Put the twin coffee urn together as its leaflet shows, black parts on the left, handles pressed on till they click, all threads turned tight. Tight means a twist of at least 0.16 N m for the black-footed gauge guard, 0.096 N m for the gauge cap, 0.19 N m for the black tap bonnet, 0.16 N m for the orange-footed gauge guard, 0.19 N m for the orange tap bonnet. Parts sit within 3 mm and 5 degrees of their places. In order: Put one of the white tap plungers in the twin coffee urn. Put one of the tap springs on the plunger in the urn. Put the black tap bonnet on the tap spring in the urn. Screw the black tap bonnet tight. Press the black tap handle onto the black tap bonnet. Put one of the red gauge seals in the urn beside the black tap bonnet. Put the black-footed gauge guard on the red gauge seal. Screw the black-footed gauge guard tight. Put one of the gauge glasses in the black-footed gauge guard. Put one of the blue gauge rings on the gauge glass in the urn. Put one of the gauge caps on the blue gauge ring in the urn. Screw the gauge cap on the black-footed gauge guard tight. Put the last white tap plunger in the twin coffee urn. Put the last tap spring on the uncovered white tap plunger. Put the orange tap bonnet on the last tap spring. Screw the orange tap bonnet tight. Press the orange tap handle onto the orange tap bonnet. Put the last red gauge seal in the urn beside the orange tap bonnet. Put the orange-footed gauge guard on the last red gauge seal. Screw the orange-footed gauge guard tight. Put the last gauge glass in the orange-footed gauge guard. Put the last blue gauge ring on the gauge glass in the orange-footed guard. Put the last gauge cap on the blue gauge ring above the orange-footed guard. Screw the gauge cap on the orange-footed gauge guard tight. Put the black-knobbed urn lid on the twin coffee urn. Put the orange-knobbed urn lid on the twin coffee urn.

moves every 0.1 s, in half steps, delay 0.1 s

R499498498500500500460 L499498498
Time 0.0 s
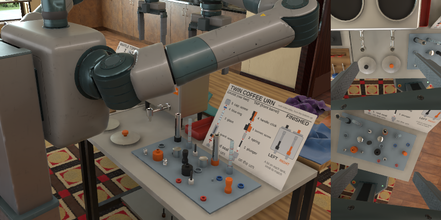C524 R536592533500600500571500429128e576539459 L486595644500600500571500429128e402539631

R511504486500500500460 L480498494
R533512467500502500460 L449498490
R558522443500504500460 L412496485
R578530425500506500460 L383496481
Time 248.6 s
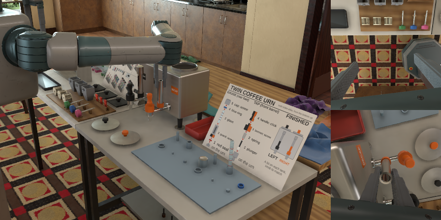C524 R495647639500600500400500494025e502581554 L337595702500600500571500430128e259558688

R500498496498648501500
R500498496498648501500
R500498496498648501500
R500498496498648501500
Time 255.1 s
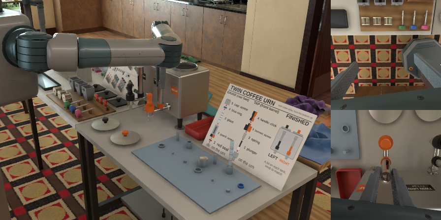C524 R495647639500600500472500596024e502583554 L337595702500600500571500430128e259559688

R500498496501648502500
R500498496501646502500
R498498496501622502500
R498498496501576502500
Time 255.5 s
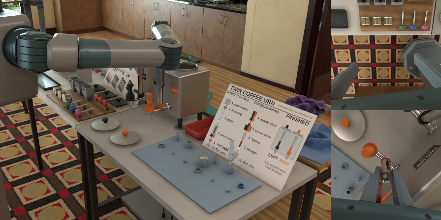C524 R495647639500600500544500590024e502585554 L337595702500600500571500430128e259559688

R498498496501510502511
R498498496500442500500
R499498498500394500500
R499498498500368500500
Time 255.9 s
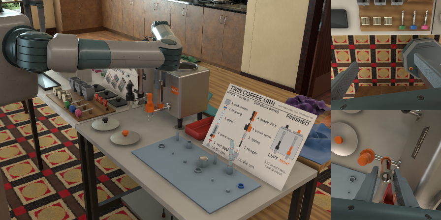C524 R495648639500600500561500579035e501585554 L338595702500600500571500430128e259559688

R499498498501358502500e500484504
R499498498501356502500
R501498497501356502500
R500498496502356499500
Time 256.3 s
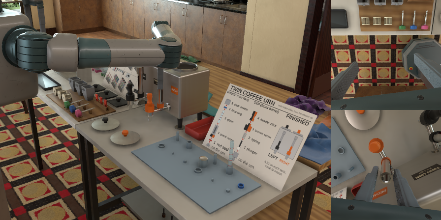C524 R495647639499600500487500599035e502583554 L338595702500600500571500430128e259559688

R500498496502356499500
R501498497502356499500
R501498497500356500500
R499498498500356500500
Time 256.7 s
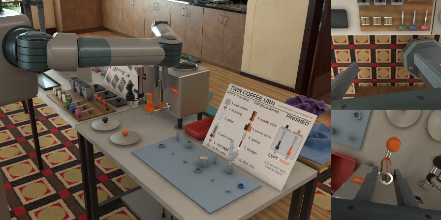C524 R495647639500600500418500557035e502582554 L337595702500600500571500430128e259559688

R498498496500356500500
R498498496501356502500
R500498496501356502500
R501498497500356500500
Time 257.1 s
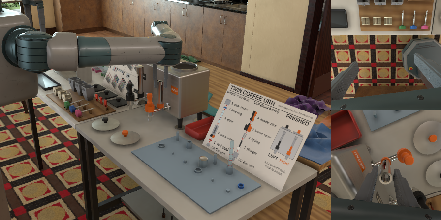C524 R495647639500600499405500468035e502581554 L337595702500600500571500430128e259559688

R501498497502356499500
R501498497502356499500
R501498497500356500500
R501498497500356500500
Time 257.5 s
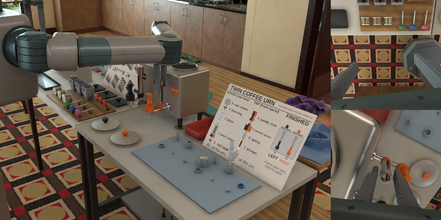C524 R495647639500600500451500413035e502580554 L337595702500600500571500430128e259559688

R499498498500356500500
R499498498500356500500
R498498496500356500500
R498498496500378500500
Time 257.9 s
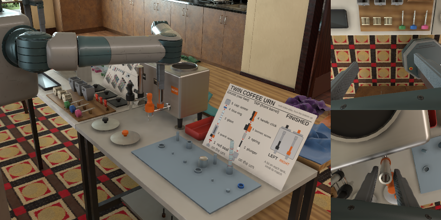C524 R495647639500600500542500409035e502579554 L337595702500600500571500430128e259559688

R498498496500420500500
hold
R501498497
hold
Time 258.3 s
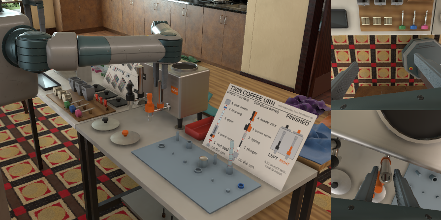C524 R495647639500600500577500436035e502579554 L337595702500600500571500430128e259559688

hold
R498498496500500500465
hold
R500498496
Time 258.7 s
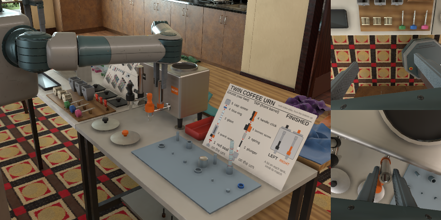C524 R495647639500600500577500437025e502579554 L337595702500600500571500430128e259559688

hold
R500498496500506500500
R500498496500542500500
R500498496500586500500
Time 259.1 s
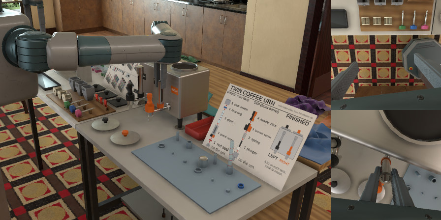C524 R495647639500600500573500432025e502579554 L337595702500600500571500430128e259559688

R500498496500620500500
R500498496500634500500e498500505
R500498496500638500500
R500498496500640500500
